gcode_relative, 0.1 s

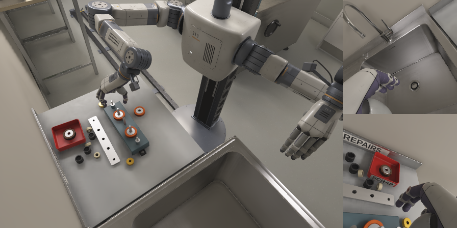R 550 -101 972, 1 0 -100, 78 -63 1, 62, tips 15 8 125, 24 85 126, 6 85 125, -10 40 66, -22 39 59. L 323 480 1110, 0 0 -100, -100 0 0, 96, tips 15 12 123, 21 -106 124, 4 -106 125, -13 -107 122, -28 -104 102. Base. Camera 833 412 1673, -46 -36 -81, -67 74 5

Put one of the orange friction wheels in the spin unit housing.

T1 G91 G1 X-12.1 Y4.9 Z2.1 A0.0 B0.0 C-4.0 S61.7
